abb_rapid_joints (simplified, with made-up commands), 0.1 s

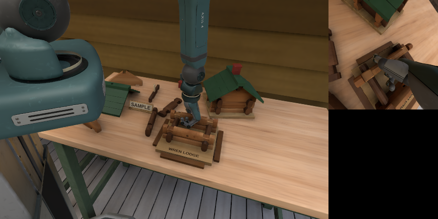R joints -16 62 111 7 41, 420 137 864, -54 25 -80, 73 -33 -60, 0, tips 80 74 83, 22 53 78, 6 33 82. Torso joints 834. Base. Camera 132 -428 1375, 30 76 -57, 93 -35 2
MoveAbsJ [-15.9,61.7,111.0,7.2,40.7], v10, fine, tool0;
g_MoveTo 0.0;
Set_thumb [79.8,73.5,82.6];
Set_index [22.4,53.4,78.3];
Set_middle [5.5,33.1,82.1];
Set_torso [834.3];
Set_base [0.0,0.0,0.0];

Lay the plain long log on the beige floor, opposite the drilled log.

MoveAbsJ [-15.8,61.3,111.2,7.3,40.6], v20, fine, tool0;
Set_thumb [79.1,74.4,82.4];
Set_index [22.4,53.4,78.1];
Set_middle [5.5,33.0,82.1];
